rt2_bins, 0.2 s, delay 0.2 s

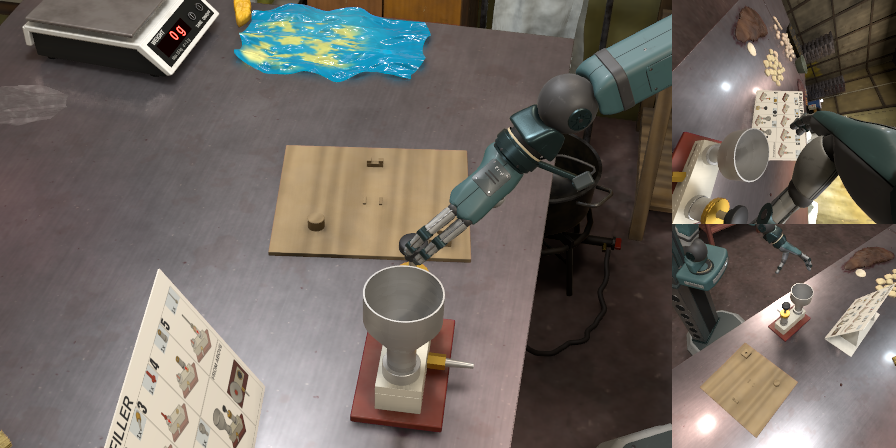R 582 -43 336, 23 -40 -89, 89 45 2, 96, tips 15 -29 114, 21 122 114, 4 123 115. Base. Camera 1096 990 1334, -24 -72 -65, -94 33 -1

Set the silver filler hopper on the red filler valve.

1 128 128 128 128 128 128 0 128 128 128 128 128 128 128 128 128 128 128 128
